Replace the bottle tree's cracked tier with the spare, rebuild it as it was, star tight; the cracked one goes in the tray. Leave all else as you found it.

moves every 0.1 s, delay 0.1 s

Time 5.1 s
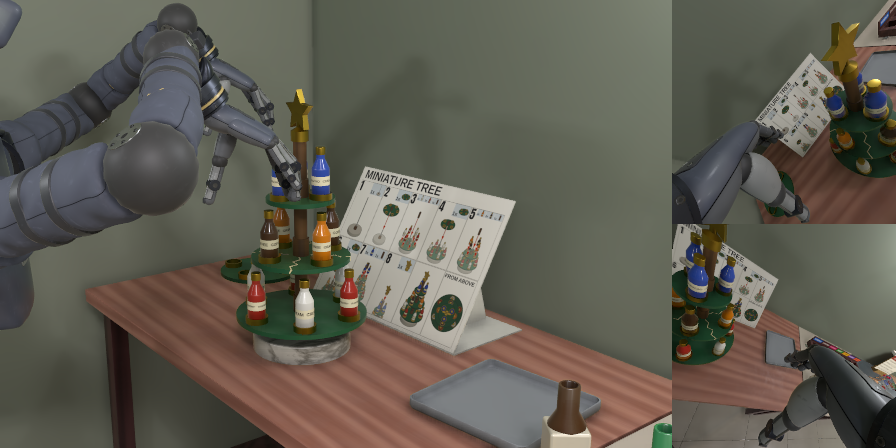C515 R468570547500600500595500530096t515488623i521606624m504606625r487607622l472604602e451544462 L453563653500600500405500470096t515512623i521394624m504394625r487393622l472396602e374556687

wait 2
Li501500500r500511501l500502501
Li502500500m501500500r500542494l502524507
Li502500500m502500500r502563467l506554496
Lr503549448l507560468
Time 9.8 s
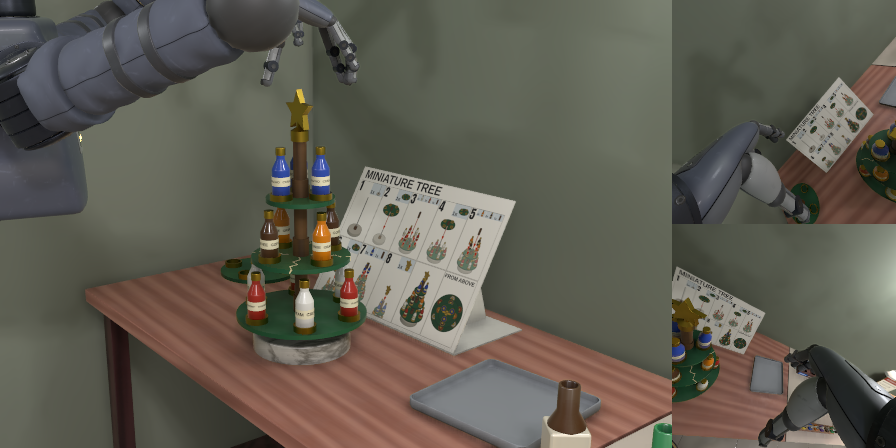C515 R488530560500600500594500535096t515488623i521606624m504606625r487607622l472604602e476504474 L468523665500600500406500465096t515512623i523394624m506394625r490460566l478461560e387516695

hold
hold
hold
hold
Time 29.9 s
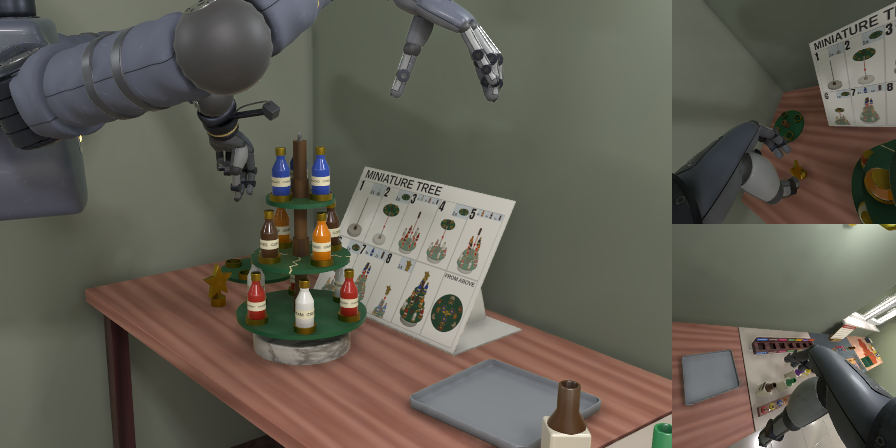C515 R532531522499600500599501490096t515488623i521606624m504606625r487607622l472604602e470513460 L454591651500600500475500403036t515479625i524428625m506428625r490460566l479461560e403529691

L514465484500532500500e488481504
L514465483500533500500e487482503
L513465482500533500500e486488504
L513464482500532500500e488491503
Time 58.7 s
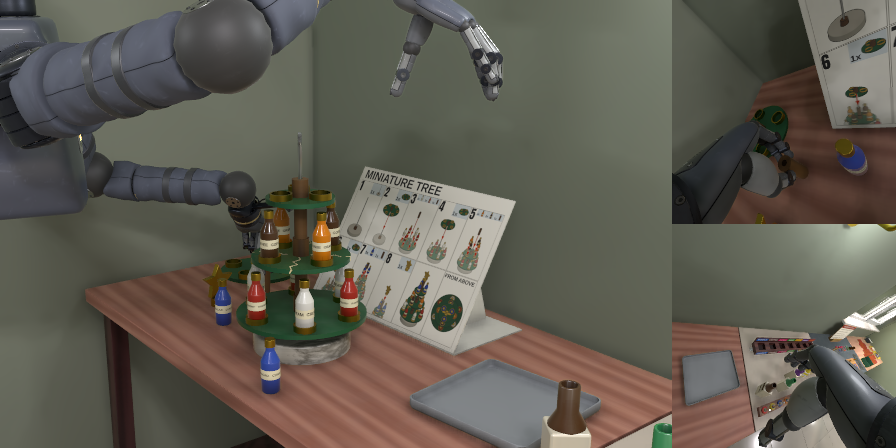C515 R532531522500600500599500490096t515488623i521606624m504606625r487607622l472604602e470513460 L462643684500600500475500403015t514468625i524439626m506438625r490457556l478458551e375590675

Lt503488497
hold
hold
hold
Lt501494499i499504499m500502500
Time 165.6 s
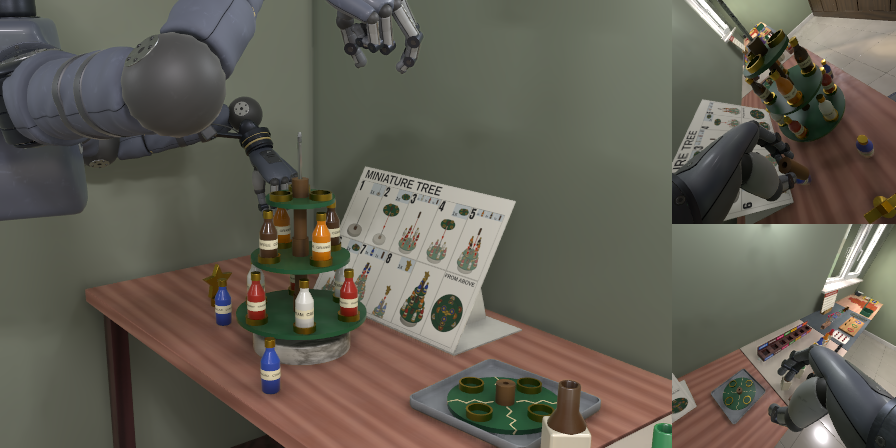C515 R512521520519590538590500456042t514518624i524575625m506576626r490540566l478539560e460522448 L467610667500600501436500577015t514471624i524440626m506441625r490458556l478458551e377576685

L513442466
L513442466
L513443466
L513443466
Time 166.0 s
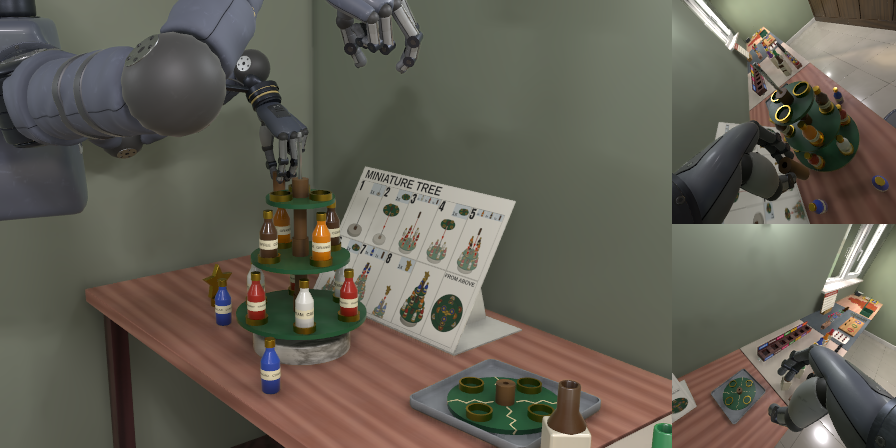C515 R512521520519590538590500456042t514518624i524575625m506576625r490540566l478539560e460522448 L473582651500600500436500577016t514471624i524440626m506441625r490457556l478458551e390571685

L513443465
L513443464499500500500
L512445463
L511449461
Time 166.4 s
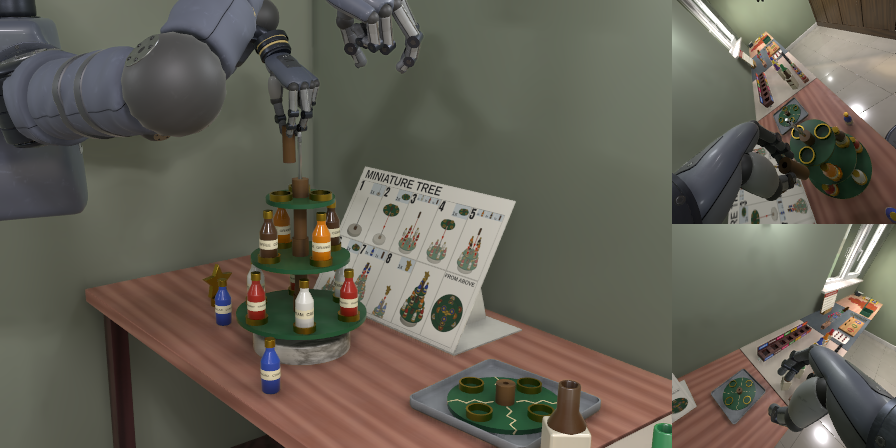C515 R512521520519590538590500456042t514518624i524575625m506576625r490540566l478539560e460522448 L479558636500600500436500577016t514471624i524440626m506441625r490457556l478458551e409562682

L510455461e535467484
L509470467e523470490
L507486477e513480494
L504496488
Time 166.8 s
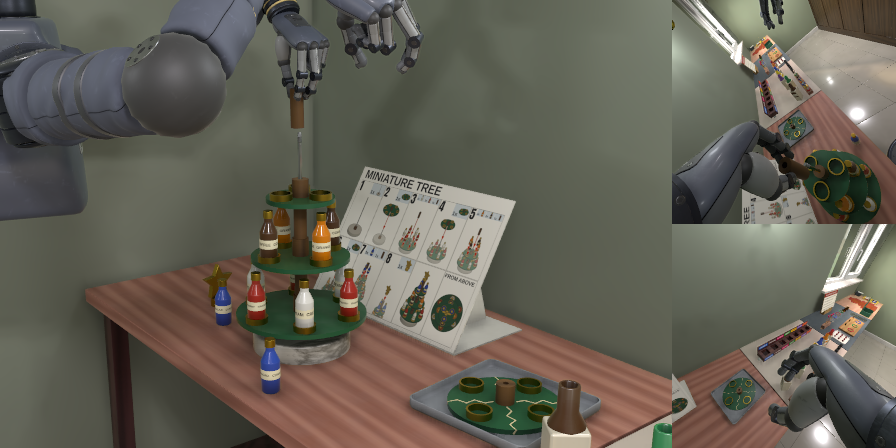C515 R512521519519590539590500456042t514518624i524575625m506576625r490540566l478539560e460522448 L483542620500600500436500577016t514471624i524440626m506441625r490457556l478458551e423548675

hold
L500500501
hold
L500500500
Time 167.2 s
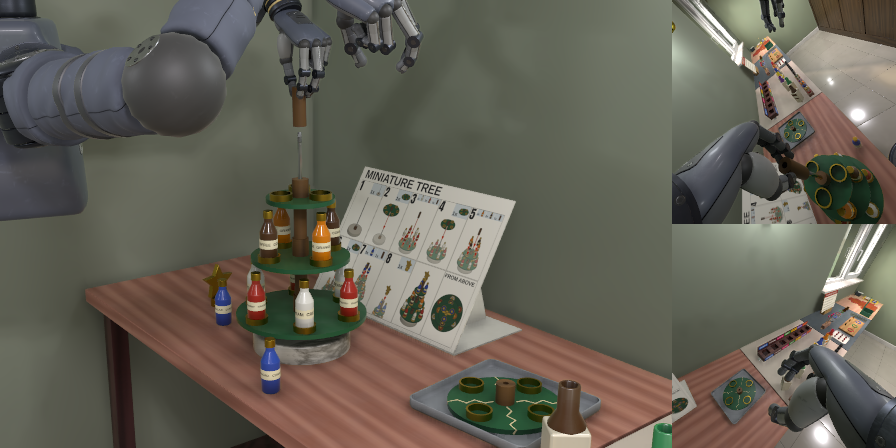C515 R512521520519590538590500456042t514518624i524575625m506576626r490540566l478539560e460522448 L483541619500600500436500577016t514471624i524440626m506441625r490457556l478458551e425546674

L500502498
L500504498
L499504498
L499503499t502490497
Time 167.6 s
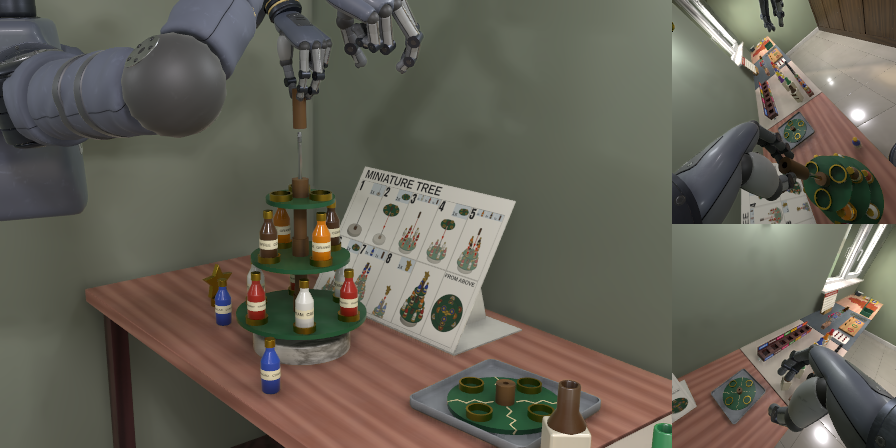C515 R512521520519590539590500456042t514518624i524575625m506576625r490540566l478539560e460522448 L483542618500600500436500577016t514471624i524440626m506441625r490457556l478458551e425547674

L500502500
L500503500
L500504500
L500505500
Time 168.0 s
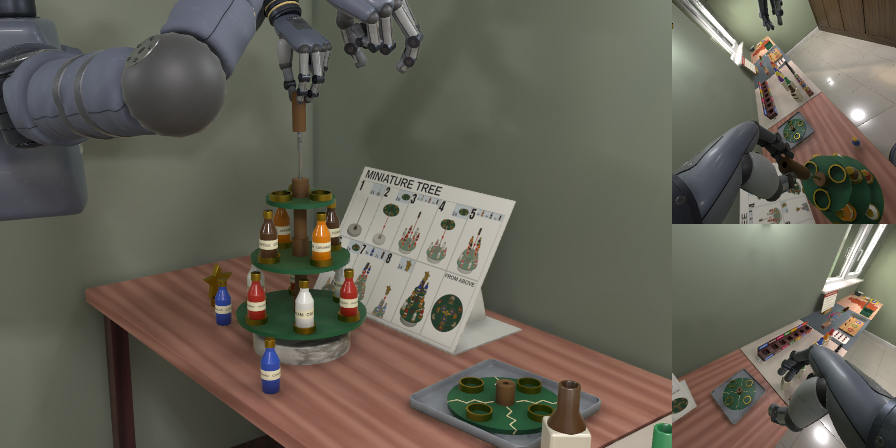C515 R512521520519590539590500456042t514518624i524575625m506576625r490540566l478539560e460522448 L483543618500600499436501577016t514471624i524440626m506441625r490457556l478458551e424548674

L500505500
L499506500
L499506501
L500505501
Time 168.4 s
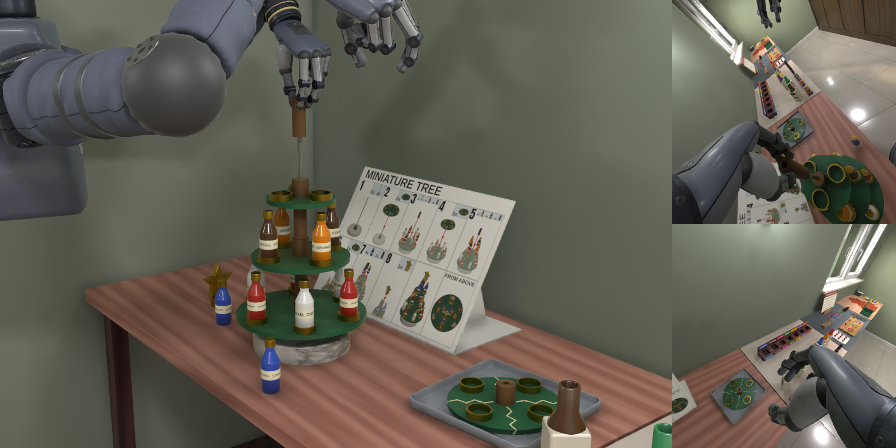C515 R512521520519590538590500456042t514518624i524575625m506576625r490540566l478539560e460522448 L483546618500600499436501577016t514471624i524440626m506441625r490457556l478458551e424549675

L500505500
L500505500
L500505500i498508497m501502499
L500505500
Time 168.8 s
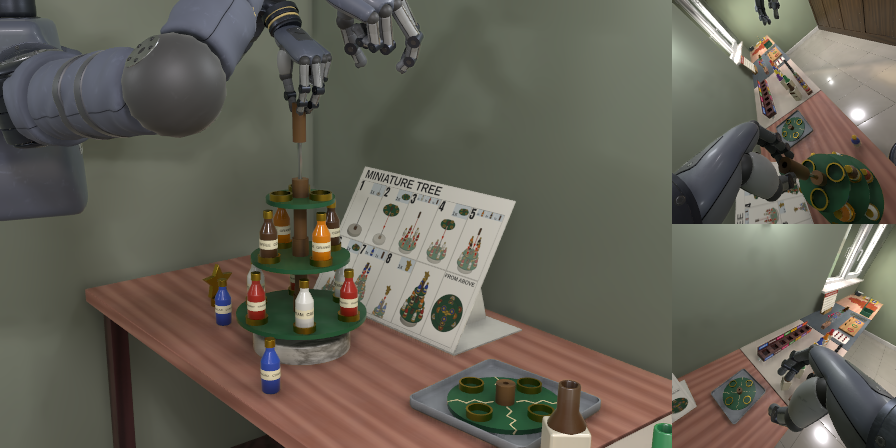C515 R512521520519590539590500456042t514518624i524575625m506576625r490540566l478539560e460522448 L483548618500600500436500577016t514471624i524440626m506441625r490457556l478458551e423551675

L499504500
Lt503488497m500503499
L501500500t503486496i498508497
hold
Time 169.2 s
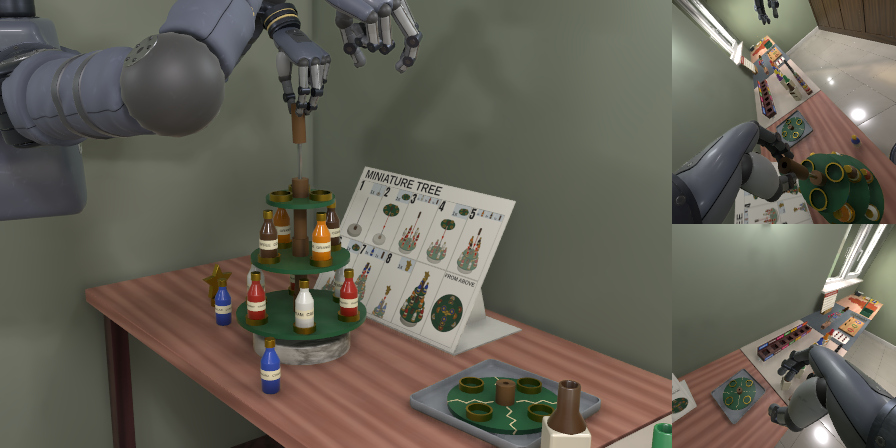C515 R512521520519590539590500456042t514518624i524575625m506576625r490540566l478539560e460522448 L483548618501600499436501577016t514472624i524441625m507441625r490457556l478458551e422552675

Li498509497
Lm499504499
L499500500
hold
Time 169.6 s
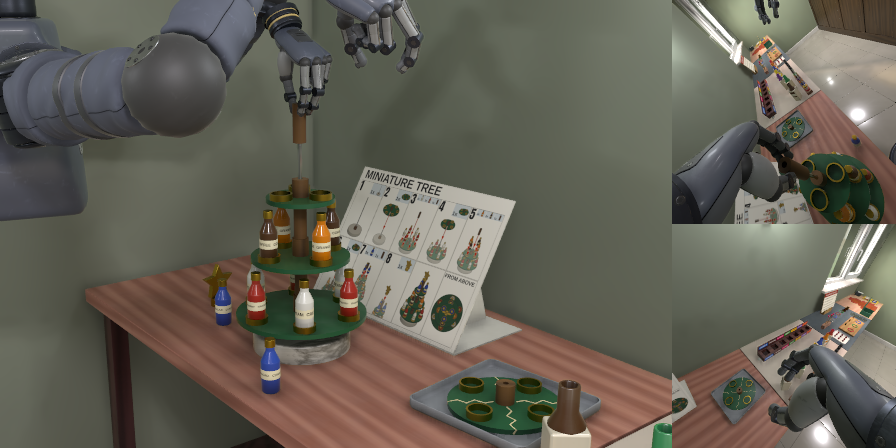C515 R512521520519590538590500456042t514518624i524575625m506576625r490540566l478539560e460522448 L484548618500600500436501577015t514471624i524440626m506441625r490457556l478458551e423551675

Lt502490498i499508498m500502499
L501502501
hold
L500502501t502488497i498508497m500503499
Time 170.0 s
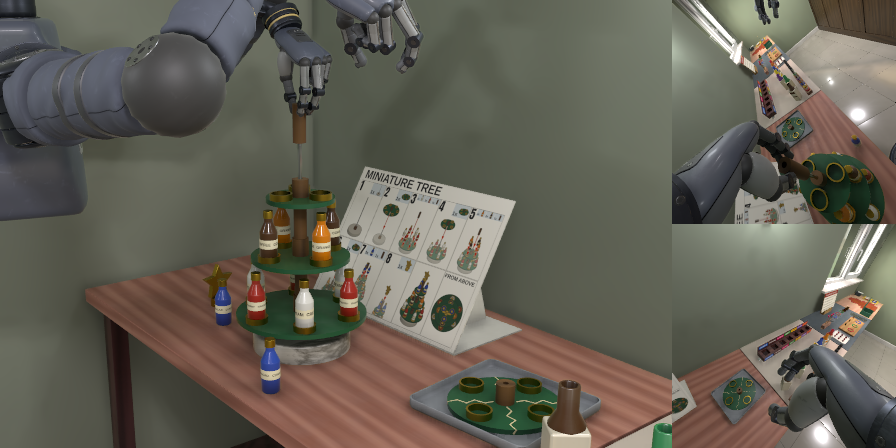C515 R512521520519590539590500456042t514518624i524575625m506576625r490540566l478539560e460522448 L484548618500600499436501577016t514471624i524440626m506441625r490457556l478458551e423551675

L499502501t502487497i498509497
L498503500t502485496m500504499
hold
L500503499i498510497
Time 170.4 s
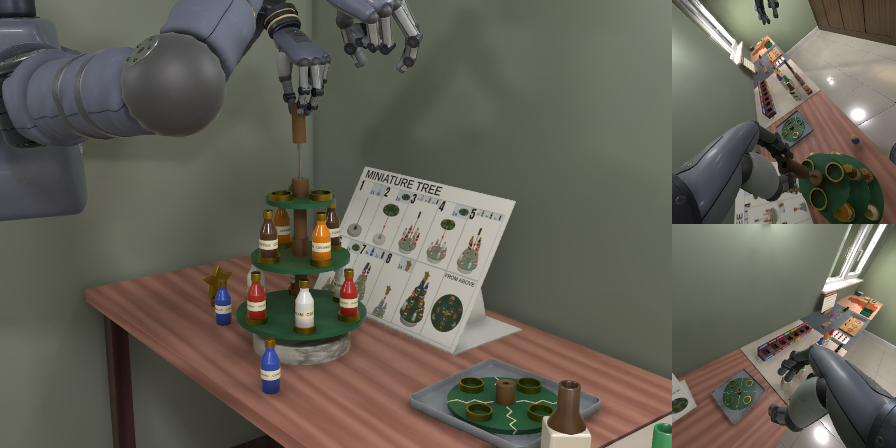C515 R512521520519590539590500456042t514518624i524575625m506576625r490540566l478539560e460522448 L483549618500600499436501577015t514471624i524440626m506441625r490457556l478458551e422552675

L501503499
L502503499
L502504500
L501505501
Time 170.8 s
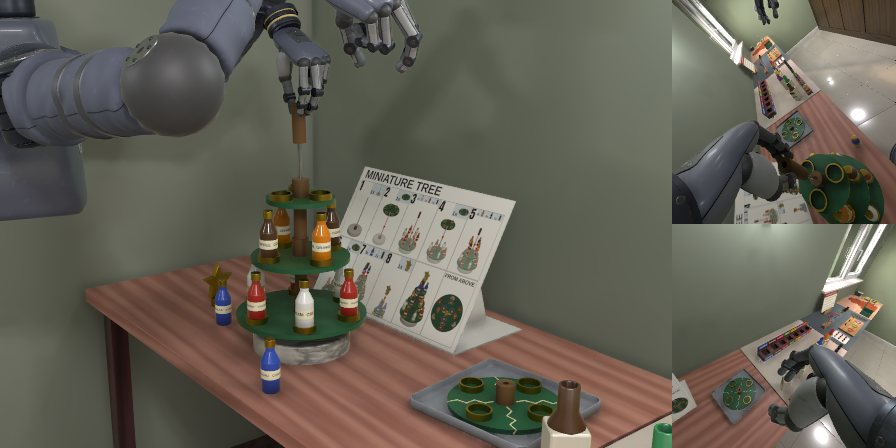C515 R512521520519590539590500456042t514518624i524575625m506576625r490540566l478539560e460522448 L483549617500600500436501577015t514471624i523440626m506441626r490457556l478458551e423552675

L500502502t502490498i499508497m500502499
L499500501
hold
hold
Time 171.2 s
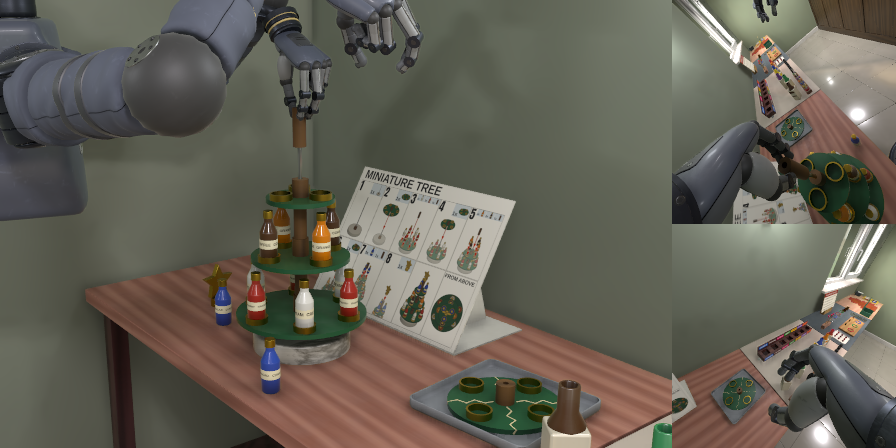C515 R512521520519590538590500456042t514518624i524575625m506576625r490540566l478539560e460522448 L483550618500600499436501577016t514471624i524440626m506441626r490457556l478458551e422552675

hold
L501508500
L500517501
L500527501
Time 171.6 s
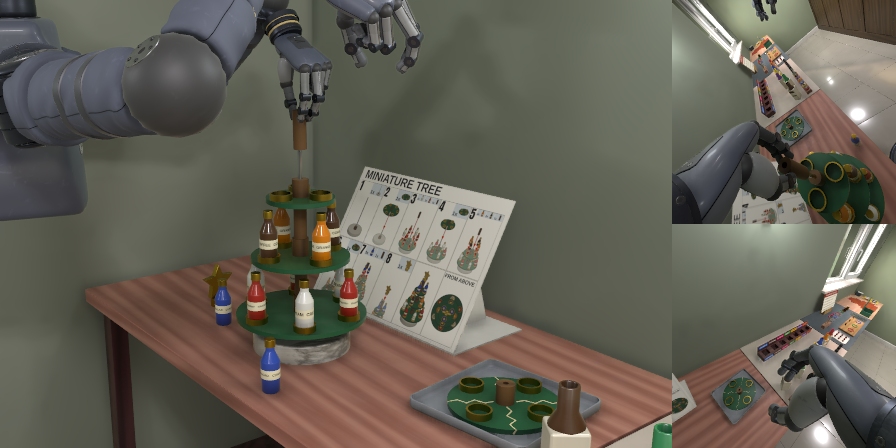C515 R512521520519590539590500456042t514518624i524575625m506576625r490540566l478539560e460522448 L484552618500600500436500577016t514471624i524440626m506441626r490457556l478458551e422553675

L500531500
L500525500
L500515500
hold
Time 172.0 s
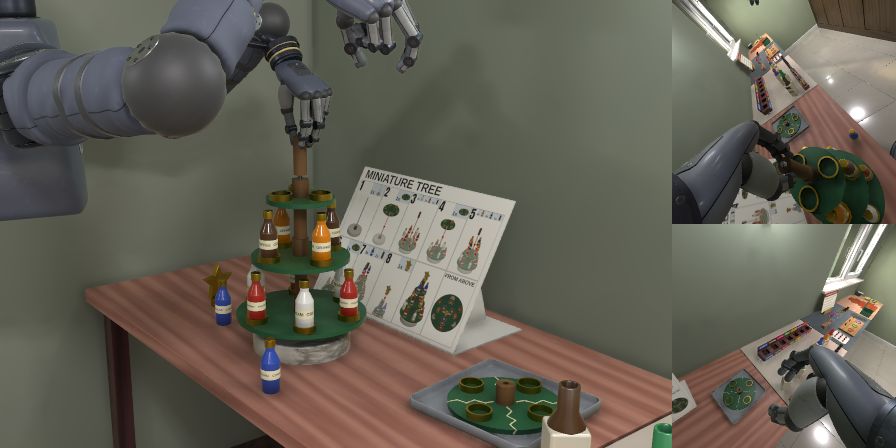C515 R512521520519590538590500456042t514518624i524575625m506576625r490540566l478539560e460522448 L484563618500600499436501577016t514471624i524440626m506441626r490457556l478458551e418560676

L500502500
hold
hold
L499499500t502492498i499506498
L499498500t501497500i500502500m500501500
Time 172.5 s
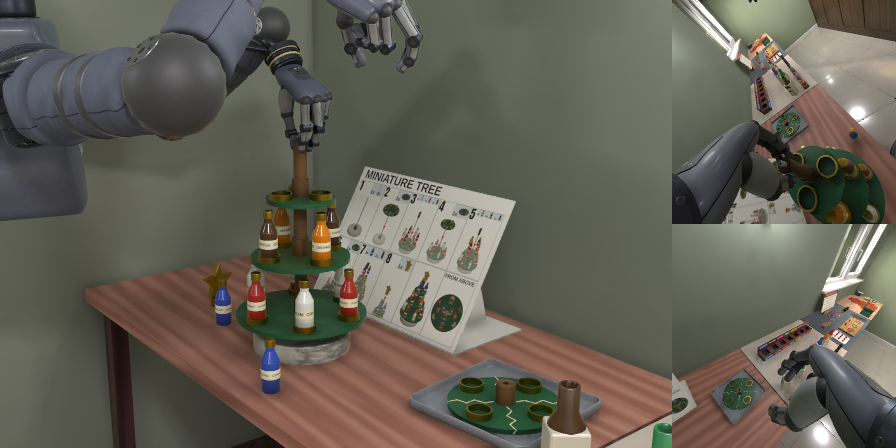C515 R512521520519590539590500456042t514518624i524575625m506576625r490540566l478539560e460522448 L484564618500600499436500577016t514471624i524440626m506441626r490457556l478458551e417561676

L500498500t500501500i500499500m500499500
L500496500t500502500i500498500m500498500
L500489500t500503500i499497500m500496500
L501482502500499500500t500504500i500496500m500495500
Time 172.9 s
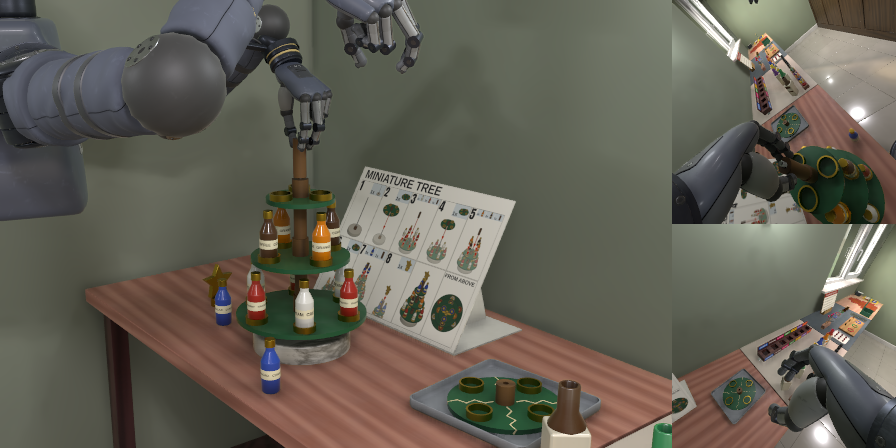C515 R512521520519590538590500456042t514518624i524575625m506576625r490540566l478539560e460522448 L484563618500600500436500577020t514473625i524438626m506439626r490457556l478458551e417560676

L507486515500495500500t500507500i500490500m500489500r500500503l500501501
L512496530500488500500t501504499i500491499m500491499r500501504l501502505
L505515541500480500500r500502507l500501504
L494532544500474500500t501500500l500501502
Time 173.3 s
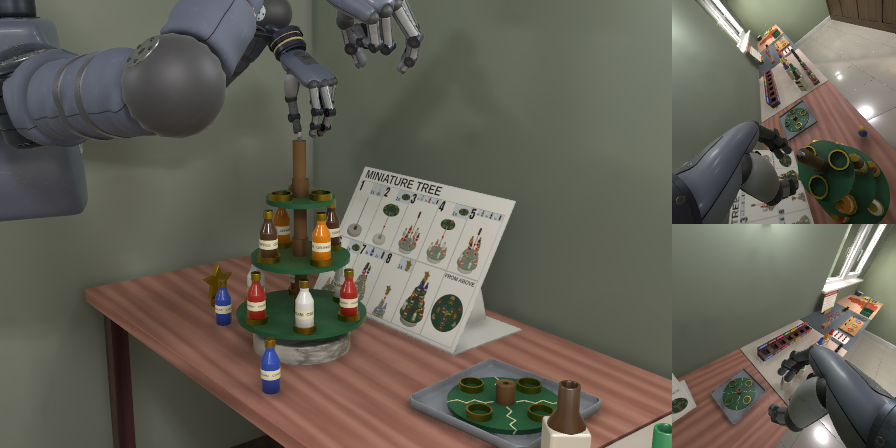C515 R512521519519590539590500456042t514518624i524575625m506576625r490540566l478539560e460522448 L486558624500600500430500571035t514479624i524429626m506429626r490458559l478460553e418557678

L484542538500471500500r500500503l500500502
L478545529500469500500r500500502
L475545520500468500500r500500502
L474544514500467500500l500500502
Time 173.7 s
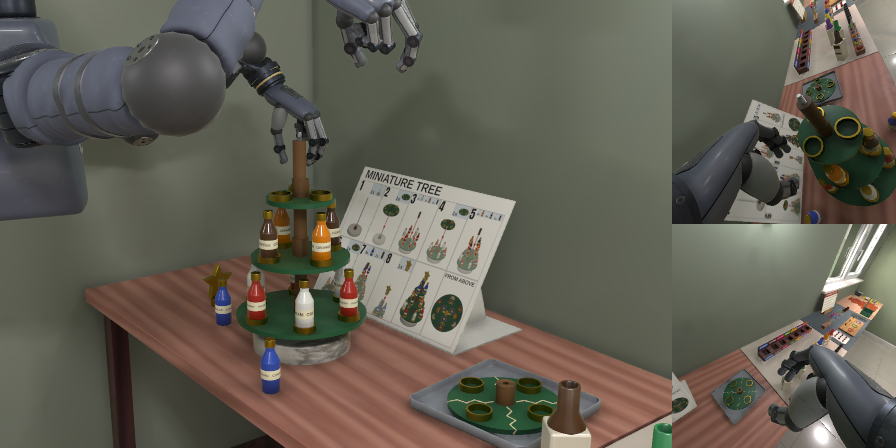C515 R512521520519590538590500456042t514518624i524575625m506576625r490540566l478539560e460522448 L480577642500600499405500530037t515479624i524427625m506427625r490459564l478460557e399565685

L474544510500467501500r500501501
L473544508501468501500r500501501
L471544505501468500500l501500501
L469545503500467500500
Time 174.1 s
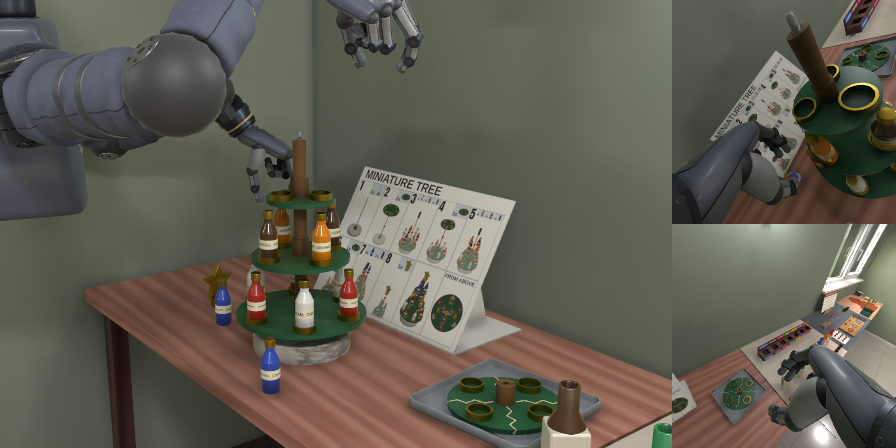C515 R512521520519590539590500456042t514518624i524575625m506576625r490540566l478539560e460522448 L468596646500600500401500483037t515479624i524427625m506427625r490460566l478460558e383572687

L467547501500467500500
L465548499500468501500l500501501
L465548497500472501500
L467544497501476500500
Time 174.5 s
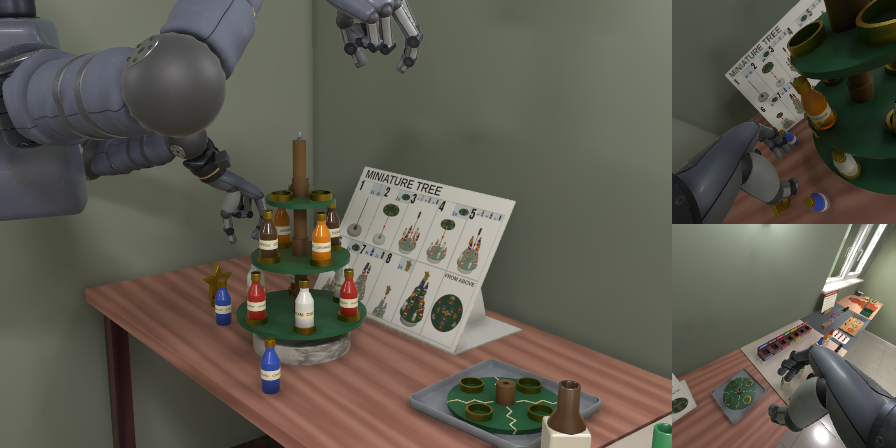C515 R512521520519590539590500456042t514518624i524575625m506576625r490540566l478539560e460522448 L454616646500600499420499440037t515479624i524427625m506427625r490460566l479461560e372582682

L475534498501484500500
L484523500500491501500
L493511501500496501500
hold
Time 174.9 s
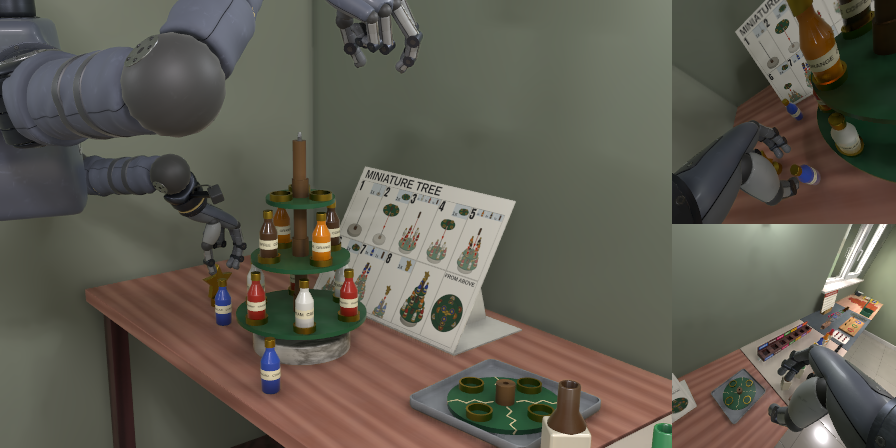C515 R512521520519590539590500456042t514518624i524575625m506576625r490540566l478539560e460522448 L444629645500600499435500424037t515479624i524427625m506427625r490460566l478461560e364589676

L500501500500500500500
hold
hold
L500504501t500496500i500503500m500504500
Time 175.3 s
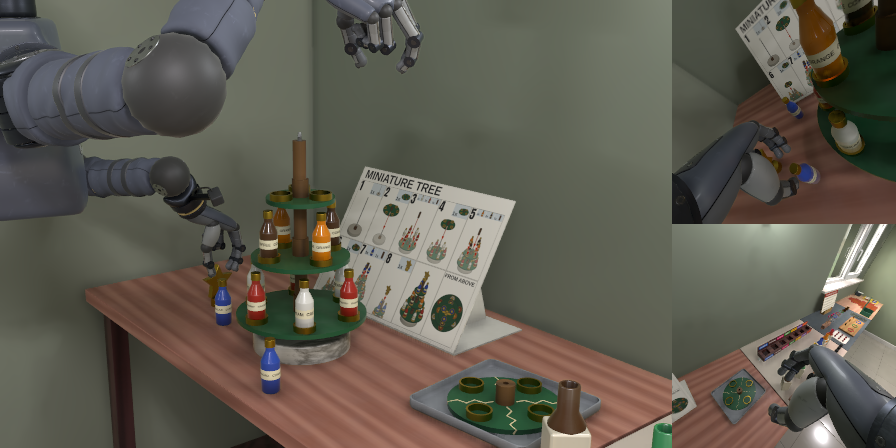C515 R512521520519590538590500456042t514518624i524575625m506576625r490540566l478539560e460522448 L444630645500600500435500424037t515479624i524427625m506427625r490460566l478461560e363589676

L500510501t500495500i500504500e499499501
L499513501t500495500i500504500m500504500
L500513500t500496500i500504500m500504500
L500510500t500496500i500504500m500504500
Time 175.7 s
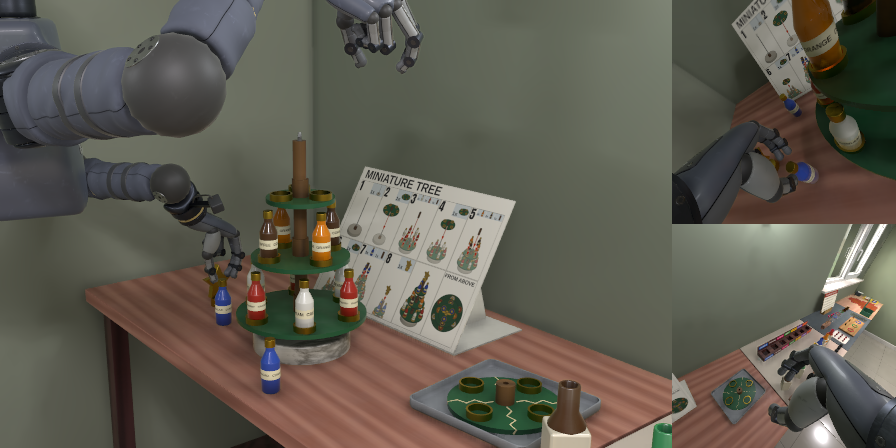C515 R512521520519590538590500456042t514518624i524575625m506576625r490540566l478539560e460522448 L444633646500600500435500424028t515474624i524431625m506431625r490460566l478461560e363589676

L500505500t500496500i500504500m500504500
Lt500496500i500504500m500505500
Lt500496500i500504500m500504500
L500500500t500496500i500504500m500505500
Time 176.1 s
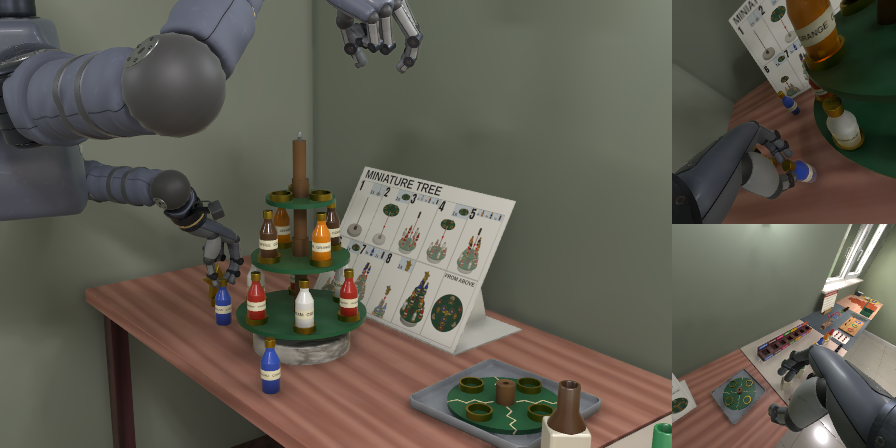C515 R512521520519590539590500456042t514518624i524575625m506576625r490540566l478539560e460522448 L444636646500600500435500424017t515469624i524437625m506438625r490460566l478461560e362589676

Lt500496500i500504500m500505500
Lt500498500i500505500m500505500
Lt500500499i500505500m500499500
Lt500495498i499501499m500501499
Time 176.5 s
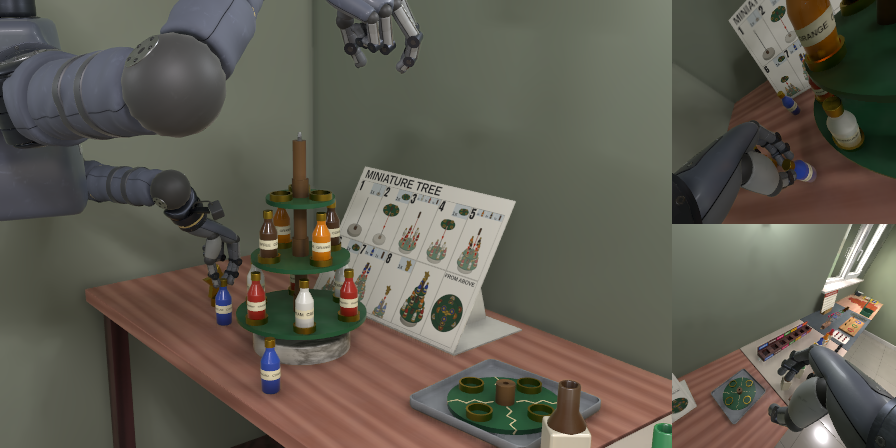C515 R512521520519590539590500456042t514518624i524575625m506576625r490540566l478539560e460522448 L444636646500600500435500424011t515468625i524441626m506442626r490460566l478461560e362589676

Lt501489497i499501499m500504498r500499498l500499498
L500499500t501490498m500504499r500500497l501500497
L500490500t501491498i499504499r500500497l501499497
L502479500500501500500m500505498r500500497l501499497
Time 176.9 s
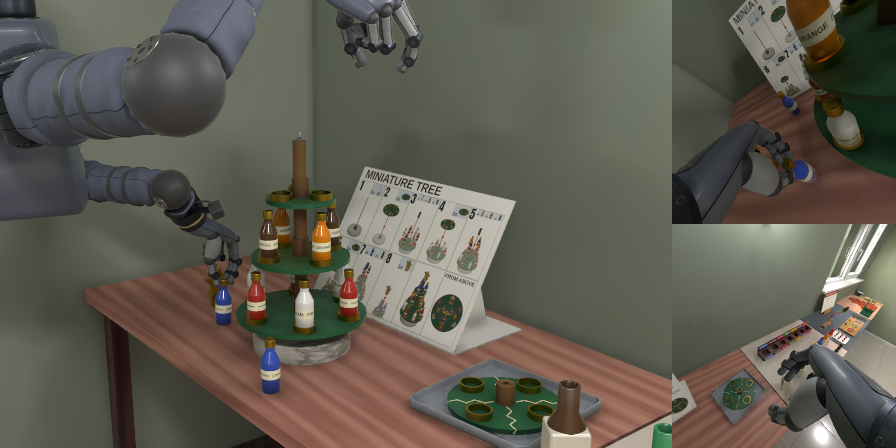C515 R512521520519590538590500456042t514518624i524575625m506576625r490540566l478539560e460522448 L444636646500600500435500424010t515466624i524440626m506441626r490460564l479461558e362589676

L511466502500507500500t500491497i499505498r500500497
L521456504500514500500m499506497r500500497l500500498
L530451505500521500500t501489497i499506498r500500497l500500498e522477519
L534451505500526500500t501488496m500506497l500500498
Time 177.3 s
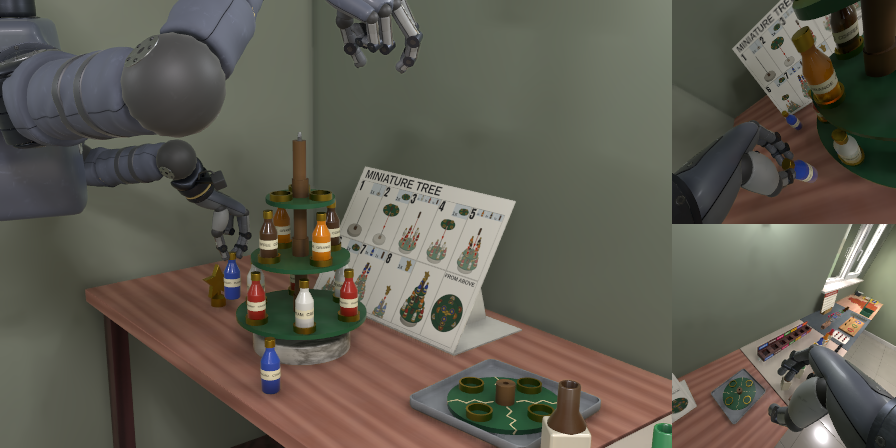C515 R512521520519590539590500456042t514518624i524575625m506576625r490540566l478539560e460522448 L450620647500600500425500434010t515466624i524440625m506442625r490460560l479460555e367586679

L536453505500529500500t501487496i499506498r500499497l500499498
L536456504500530500500m500506497l500499498
L535459503500530500500
L534461502500530499500r499499499l500499499
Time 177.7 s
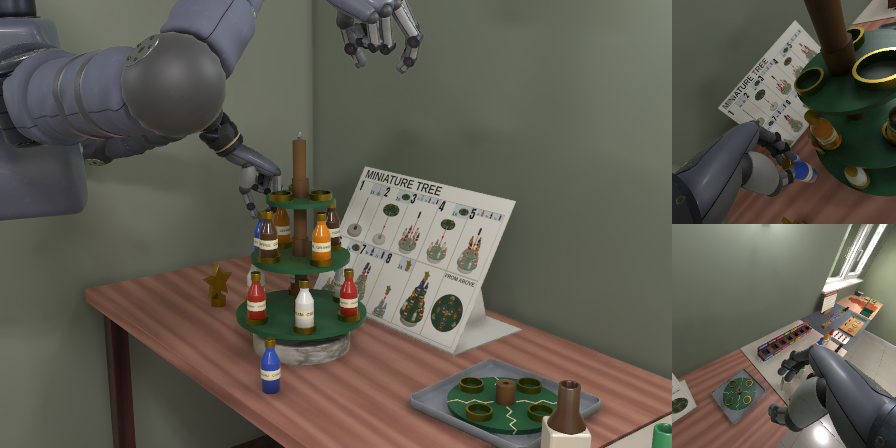C515 R512521520519590538590500456042t514518624i524575625m506576626r490540566l478539560e460522448 L464603648499600500406499466009t515466624i524441625m507441625r490459557l478459552e377575686

L533463500499530499500
L533464499499530500500
L532464496500531500500r500498499
L532465494500531499500
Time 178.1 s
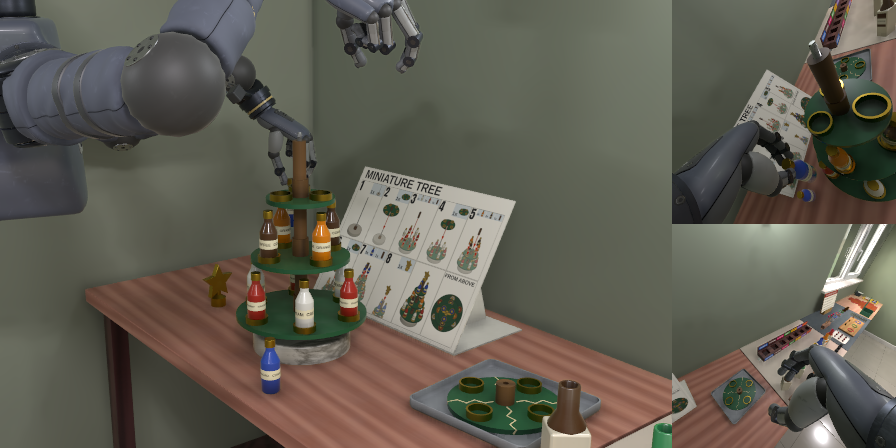C515 R512521520519590538590500456042t514518624i524575625m506576625r490540566l478539560e460522448 L478587649499600500401499510009t515466624i524441625m506442625r490458556l478458551e389568688

L531465490500530499500
L530464486500530500500
L527464478500530500500
L522465469500530499500
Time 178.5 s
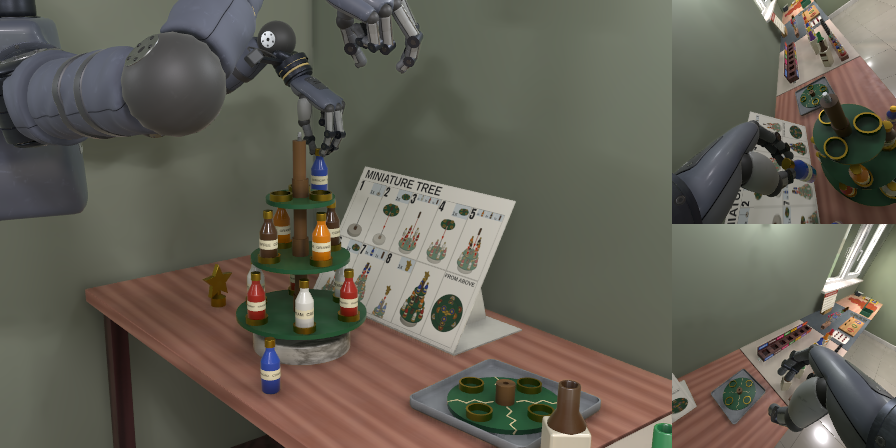C515 R512521520519590538590500456042t514518624i524575625m506576625r490540566l478539560e460522448 L492571645499600500415500553009t515466624i524441625m506442625r490457556l478458551e407560683

L512470458500530499500
L502476450501528499500
L491486449500524500500
L485496455500520500500
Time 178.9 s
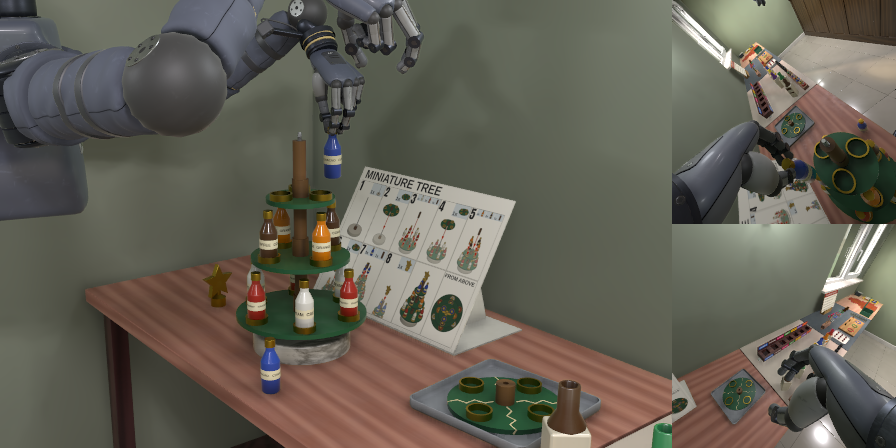C515 R513521520519590538590500456042t514518624i524575625m506576625r490540566l478539560e460522448 L498558628500600500446500584009t515466624i524441625m506442625r490457556l478458551e425552673

L486507471500514500500
L491511486500508500500
L496508496
L499503499499501500500
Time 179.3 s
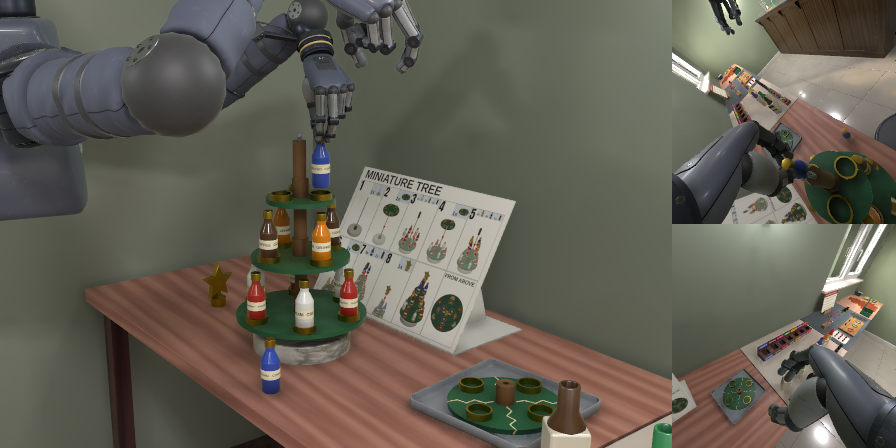C515 R512521520519590539590500456042t514518624i524575625m506576625r490540566l478539560e460522448 L492560614500600501466500594009t515466624i524441625m506442625r490457556l478458551e429554668

hold
hold
L501500500502500504500t500488496
L501500500503500507500
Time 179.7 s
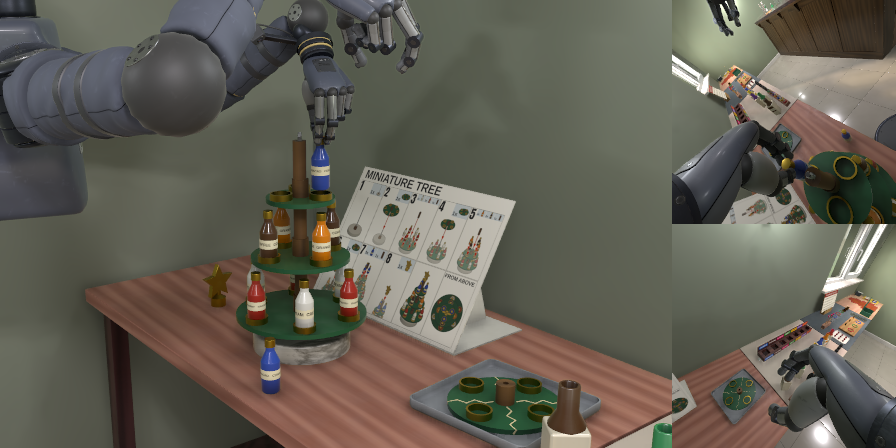C515 R512521520519590539590500456042t514518624i524575625m506576625r490540566l478539560e460522448 L492561614500600500466500594009t515466624i524441625m506442625r490457556l478458551e428555668

L502500500504500508500
L502500500504500508500
L501499500502500505500
L500499500
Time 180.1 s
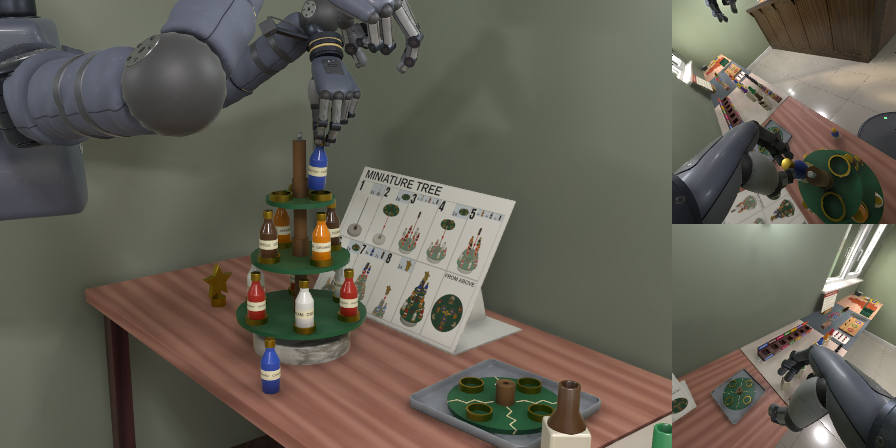C515 R512521520519590538590500456042t514518624i524575625m506576625r490540566l478539560e460522448 L493561614488599505467491594009t515466624i524441625m506442625r490457556l478458551e432551665

hold
hold
L499500501498500497500
L498500501496500494500
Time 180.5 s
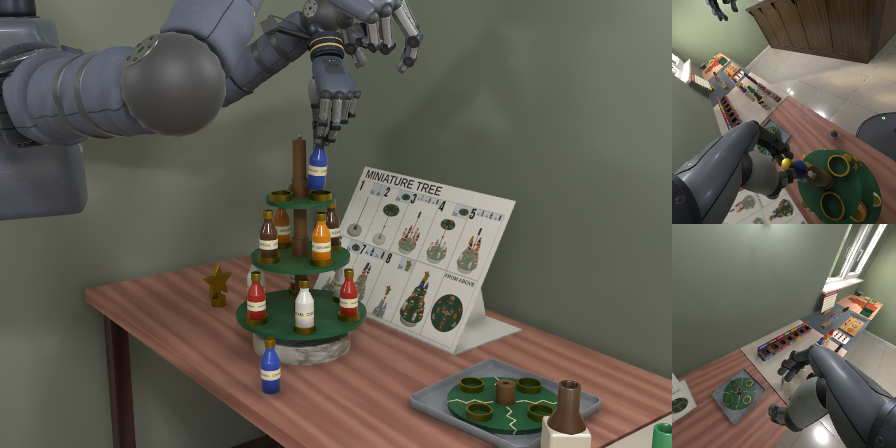C515 R512521520519590538590500456042t514518624i524575625m506576625r490540566l478539560e460522448 L493561614488599505467491594009t515466624i524441625m506442625r490457556l478458551e433550664

L497500502495500492500
L497499502495500492500
hold
hold
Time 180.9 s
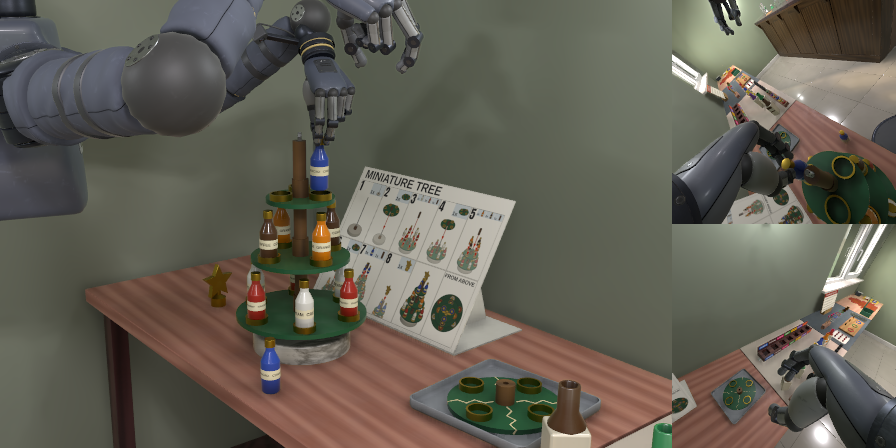C515 R512521520519590539590500456042t514518624i524575625m506576625r490540566l478539560e460522448 L492561614499600498467501594009t515466624i524441625m506442625r490457556l478458551e429555668

L501500499499500500500
hold
L500500500500500501500
L500500500503500506500
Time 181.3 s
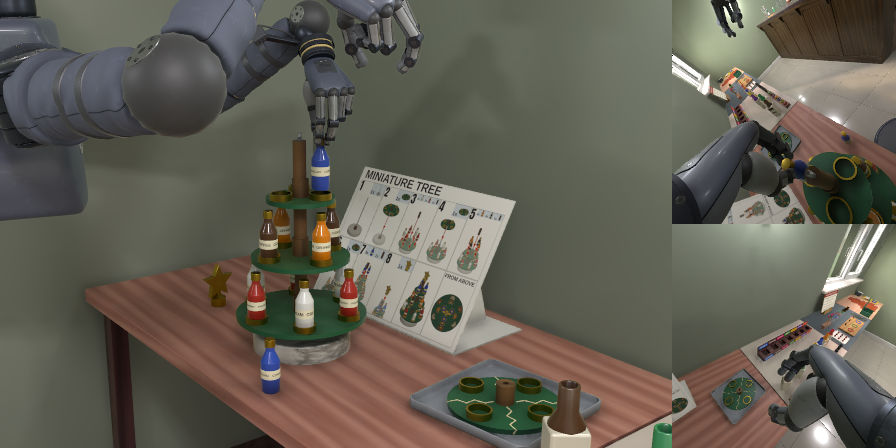C515 R513521520519590539590500456042t514518624i524575625m506576625r490540566l478539560e460522448 L492561614499600497467502594009t515466624i524441625m506442625r490457556l478458551e428555668

L502501499505500510500
L502501498504500508500
L501501498
L500503500
